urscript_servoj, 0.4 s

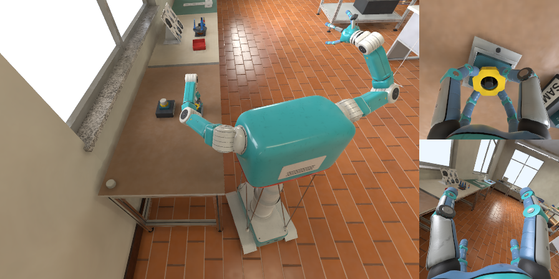R joints 25 76 34 129 -121 75 -31, 439 -443 499, 100 0 -7, -3 -92 -39, 126, tips 0 -73 123, 72 0 123, 0 72 123, -72 0 123. L joints 61 33 -27 56 -131 103 158, 598 323 55, 0 1 -100, -78 63 1, 49, tips 0 31 123, 31 0 123, 0 -31 123, -31 0 123. Torso joints 423. Base. Camera -437 425 957, 62 -11 -78, -25 -97 -6
servoj([0.4444, 1.3288, 0.5883, 2.2431, -2.1169, 1.3111, -0.5454]) # right
rq_move(0) # right
set_thumb([0.000, -0.073, 0.123]) # right
set_index([0.072, 0.000, 0.123]) # right
set_middle([0.000, 0.072, 0.123]) # right
set_ring([-0.072, 0.000, 0.123]) # right
servoj([1.0631, 0.5782, -0.4769, 0.9699, -2.2780, 1.7962, 2.7634]) # left
rq_move(156) # left
set_thumb([0.000, 0.031, 0.123]) # left
set_index([0.031, 0.000, 0.123]) # left
set_middle([0.000, -0.031, 0.123]) # left
set_ring([-0.031, 0.000, 0.123]) # left
set_torso([0.423])
set_base([0.000, 0.000, 0.0000])

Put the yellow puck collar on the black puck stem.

servoj([1.0573, 0.5757, -0.4799, 0.9649, -2.2802, 1.7852, 2.7614]) # left
rq_move(187) # left
set_thumb([0.000, 0.016, 0.118]) # left
set_index([0.009, 0.000, 0.114]) # left
set_middle([0.002, -0.010, 0.115]) # left
set_ring([-0.011, 0.000, 0.116]) # left
set_base([0.000, 0.000, -0.0002])
